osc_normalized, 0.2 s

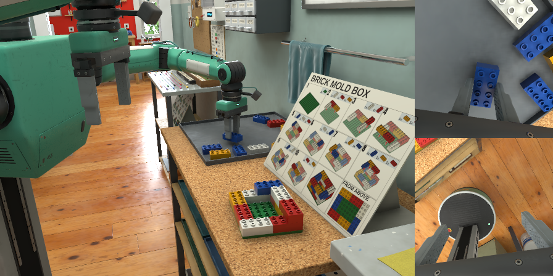R 382 -240 307, 0 0 -100, 0 -100 0, 110. L 503 398 42, -1 0 -100, -54 -84 1, 30. Base. Camera 649 -786 451, -18 92 -33, 98 18 -5

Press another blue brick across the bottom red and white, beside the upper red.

[0.000, 0.000, 0.000, 0.000, 0.000, 0.000, -1.00, 0.014, -0.049, 0.140, 0.000, 0.000, 0.000, 1.00, 0.000, 0.000, 0.000]
